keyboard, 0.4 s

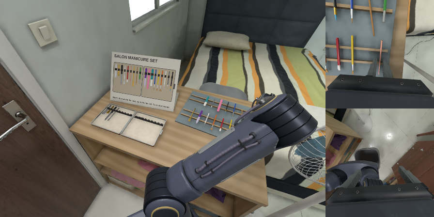R 349 338 -218, 0 100 0, 39 0 -92, 110. L 426 622 463, 7 99 13, 89 0 -45, 16. Base. Head 67 44. Camera 660, 0 70 72, 100 0 0

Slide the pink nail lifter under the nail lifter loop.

L> f6
